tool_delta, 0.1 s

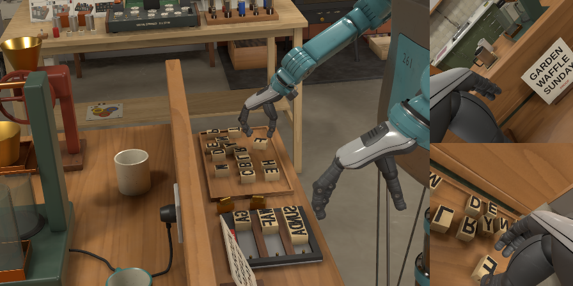R 79 799 1670, 0 100 0, -95 0 30, 40, tips 15 19 124, 21 74 125, 4 74 126. L 186 541 867, 0 100 0, 100 0 2, 96, tips 15 12 123, 21 -106 124, 4 -106 125. Base. Camera 853, -2 44 90, 100 5 0

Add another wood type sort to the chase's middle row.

R499497506499500500501t500500500i500500500m500500500 L500500500 B500500500
